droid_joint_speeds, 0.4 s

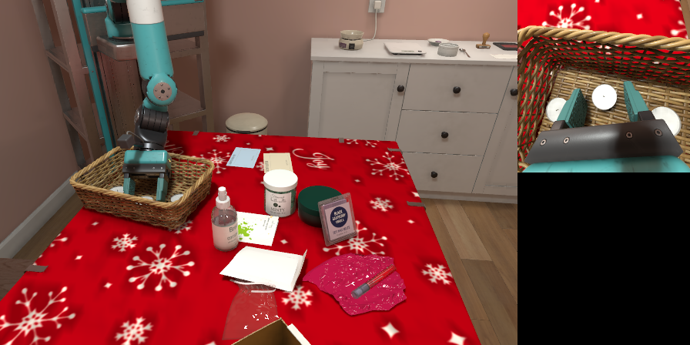R joints 14 70 103 22 -36 -150, 735 -318 30, 58 -46 -67, -62 -78 0, 60. Torso joints 718. Camera 1448 -553 512, -68 53 -51, 62 79 0

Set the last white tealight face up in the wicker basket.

[0.00, -0.26, 0.17, -0.03, 0.08, -0.05, 0.36, 0.000]
